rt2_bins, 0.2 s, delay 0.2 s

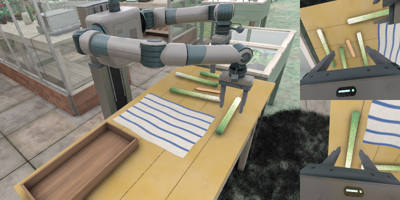R 752 8 58, 0 0 -100, -100 -7 0, 77. L 610 163 174, 0 0 -100, 0 -100 0, 128. Base. Camera 979 -770 636, -57 60 -56, 76 64 -9

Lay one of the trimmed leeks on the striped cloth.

0 127 128 127 128 128 128 114 128 128 128 128 128 128 0 128 128 128
